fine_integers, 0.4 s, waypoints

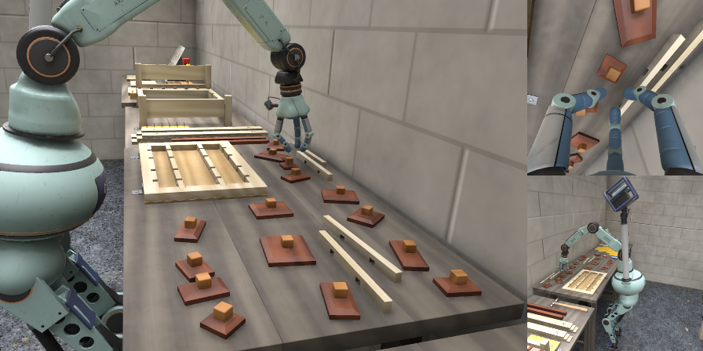R 586 76 72, 16 0 -99, 99 1 16, 30, tips 0 -23 146, 19 12 147, -20 11 146. Base. Camera 129 -1072 388, 29 90 -32, 96 -29 4
58622,7625,7207,21274,21426,1728,2961,0,-2313,14635,1945,1150,14678,-1961,1141,14634,0,0,0

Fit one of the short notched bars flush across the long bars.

65056,6534,7090,20937,21079,2413,2976,0,-2246,14640,1919,1166,14699,-1978,1138,14630,-18,-14,0
